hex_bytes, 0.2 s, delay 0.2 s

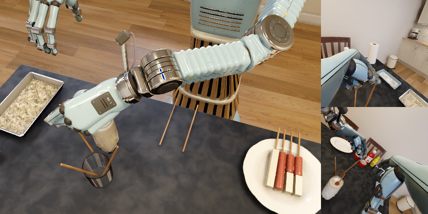R -235 430 553, 0 100 0, -32 0 -95, 108, tips 16 23 126, 25 155 127, 7 155 127, -11 156 122, -28 156 103. L -216 490 360, -53 66 53, 71 0 71, 0, tips 19 -80 126, 17 -97 127, 7 -70 80, -10 -64 61, -22 -62 53. Camera 804, 0 80 60, 100 0 0

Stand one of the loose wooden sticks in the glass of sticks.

7FF7FF8008008008010008008008008008008008008008008008008008008008007108218CE7FE7E3892FFF800800800800800800800800800800800800800800800
